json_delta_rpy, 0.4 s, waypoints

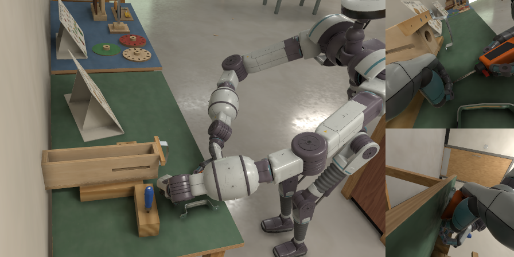R 749 208 835, 84 37 -40, -41 91 -1, 36, tips 27 31 154, 30 88 155, 5 86 154. L 873 265 801, -18 -10 -98, -44 90 -1, 0, tips 24 -48 133, 28 -66 135, 9 -56 79. Base. Camera 1146 1197 1888, -26 -76 -60, -97 23 13

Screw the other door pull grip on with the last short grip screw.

{"right": {"position": {"x": 3.2, "y": 1.9, "z": 0.0}, "rotation": {"roll": 0.0, "pitch": 0.0, "yaw": 0.1}, "grip": 0.17, "thumb": {"thumb_x": 0.7, "thumb_y": 28.1, "thumb_z": -8.0}, "index": {"index_x": -0.8, "index_y": -18.3, "index_z": -3.9}, "middle": {"middle_x": -0.1, "middle_y": -6.1, "middle_z": -2.0}}, "left": {"position": {"x": -0.4, "y": -0.1, "z": -0.1}, "thumb": {"thumb_x": 1.0, "thumb_y": -5.5, "thumb_z": -2.5}, "index": {"index_x": 1.1, "index_y": 4.1, "index_z": -2.1}, "middle": {"middle_x": 0.0, "middle_y": 0.5, "middle_z": 0.3}}, "base": {"forward": 0.2, "left": 0.0, "turn_left": 0.0}}
